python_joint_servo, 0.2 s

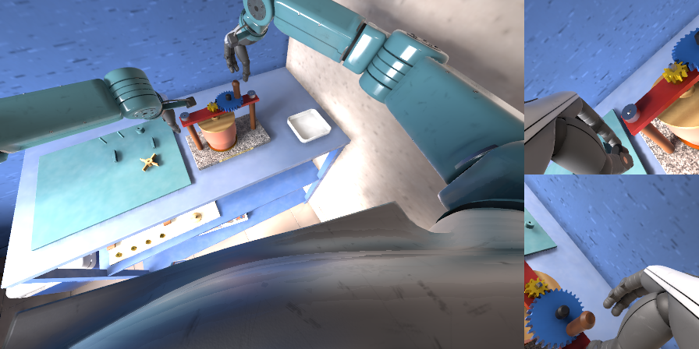R joints 82 21 -69 69 59 -67 25, 634 -96 288, 0 0 -100, 93 37 0, 44, tips 15 17 124, 24 76 125, 6 77 126. L joints 86 32 -95 101 42 -78 89, 544 131 216, 4 -1 -100, -98 -20 -3, 6, tips 19 -30 124, 16 -57 126, 7 -45 62. Torso joints 407. Base. Camera 101 -17 625, 46 -13 -88, -27 -96 0
right.servo_j([1.426, 0.365, -1.210, 1.209, 1.029, -1.172, 0.436])
right.gripper.move(0.044)
right.move_thumb(0.015, 0.017, 0.124)
right.move_index(0.024, 0.076, 0.125)
right.move_middle(0.006, 0.077, 0.126)
left.servo_j([1.496, 0.556, -1.657, 1.763, 0.741, -1.364, 1.548])
left.gripper.move(0.006)
left.move_thumb(0.019, -0.030, 0.124)
left.move_index(0.016, -0.057, 0.126)
left.move_middle(0.007, -0.045, 0.062)
torso.move(0.407)
base.move(0.000, 0.000, 0.000)

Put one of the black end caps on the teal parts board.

right.servo_j([1.425, 0.249, -1.247, 1.172, 0.941, -1.181, 0.575])
right.move_index(0.024, 0.077, 0.125)
right.move_middle(0.006, 0.076, 0.125)
left.servo_j([1.444, 0.705, -1.695, 1.898, 0.650, -1.320, 1.587])
left.gripper.move(0.000)
left.move_thumb(0.017, -0.037, 0.123)
left.move_index(0.017, -0.050, 0.124)
torso.move(0.408)
